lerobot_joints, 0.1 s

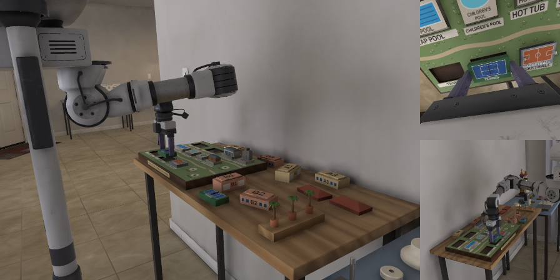R joints 20 97 -95 122 94 -82 102, 551 268 882, 0 0 -100, 0 -100 0, 83. Torso joints 631. Base. Camera 97 -851 1178, 49 84 -21, 86 -51 -5
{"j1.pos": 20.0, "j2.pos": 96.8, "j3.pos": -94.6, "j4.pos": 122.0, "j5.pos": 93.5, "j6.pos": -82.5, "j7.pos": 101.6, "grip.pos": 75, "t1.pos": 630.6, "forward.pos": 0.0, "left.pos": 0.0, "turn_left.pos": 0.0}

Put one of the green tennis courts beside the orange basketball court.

{"j1.pos": 20.0, "j2.pos": 96.5, "j3.pos": -94.9, "j4.pos": 121.9, "j5.pos": 93.1, "j6.pos": -82.3, "j7.pos": 101.6, "grip.pos": 67, "t1.pos": 630.6, "forward.pos": -0.1, "left.pos": -0.1, "turn_left.pos": 0.0}
